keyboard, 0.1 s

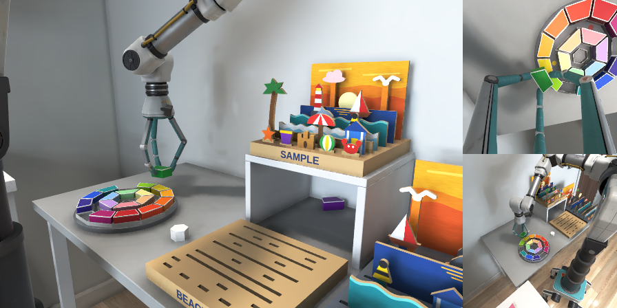R -198 260 899, 0 100 0, -100 0 0, 39, tips 0 -24 199, 25 14 200, -22 12 199. Base. Camera 346, 0 24 97, 100 2 0

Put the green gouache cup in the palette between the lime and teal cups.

> a23 f2 w2 q10 x15
